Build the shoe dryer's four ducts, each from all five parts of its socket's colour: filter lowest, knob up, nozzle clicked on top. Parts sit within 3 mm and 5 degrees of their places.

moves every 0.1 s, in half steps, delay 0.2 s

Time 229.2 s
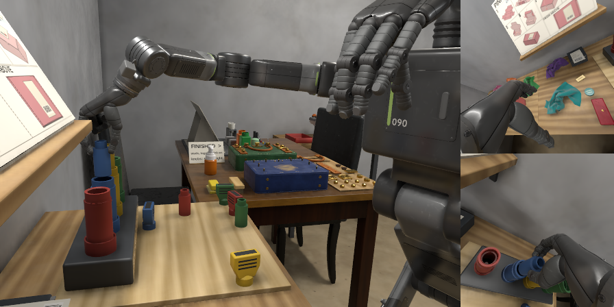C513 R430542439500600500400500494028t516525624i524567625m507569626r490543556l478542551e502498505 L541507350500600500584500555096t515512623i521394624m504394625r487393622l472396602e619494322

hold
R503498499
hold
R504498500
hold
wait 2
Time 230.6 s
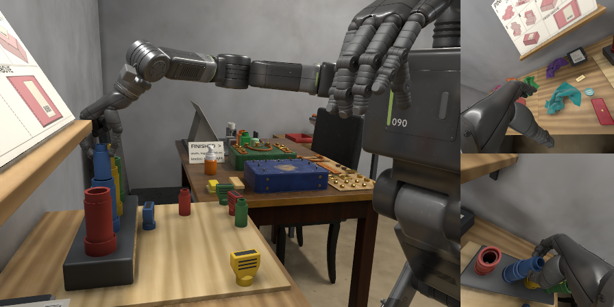C513 R430544439500600500400500494028t516525624i524567625m507569626r490543556l478542551e502499505 L541507350500600500584500555096t515512623i521394624m504394625r487393622l472396602e619494322

R503508499
R503512499
R503514499
R502516501
R503518502
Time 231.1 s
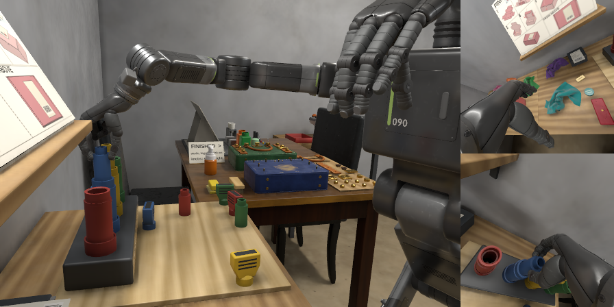C513 R430545439500600500400500494027t516525624i524567625m507569626r490543556l478542551e502500505 L541507350500600500584500555096t515512623i521394624m504394625r487393622l472396602e619494322

R502520504
R503522502
R503524502
R503524502
R502524504
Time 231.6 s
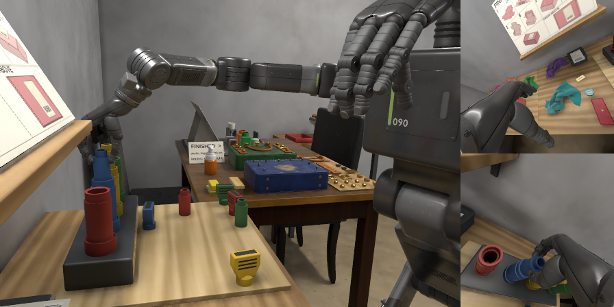C513 R430548439499600499400499494027t516525624i524567625m507568625r490543556l478542551e502501505 L541507350500600500584500555096t515512623i521394624m504394625r487393622l472396602e619494322

R502524504
R502522504
hold
hold
hold
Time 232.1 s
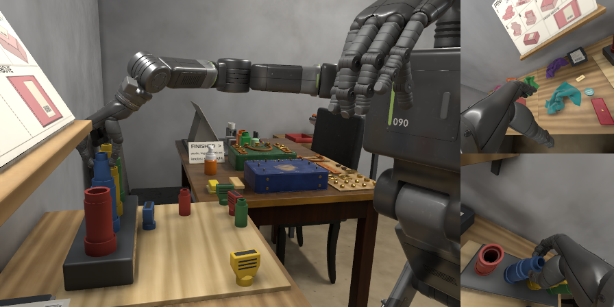C513 R430549439499600499400499494027t516525624i523566625m507568625r490543556l478542551e502502505 L542507350500600500584500555096t515512623i521394624m504394625r487393622l472396602e619494322

R503512502t501515497i499494499m499492498
R503504502t500501500i500500501m500499500
R502500501t500499500i500501500m500501500
R502498501t500499500i500501500m501501500
Rt500499500i500502500m500502500
R504492500t500498500i500503500m500503500
R504474500t500492500i500510500m500509500r500500503l500500502
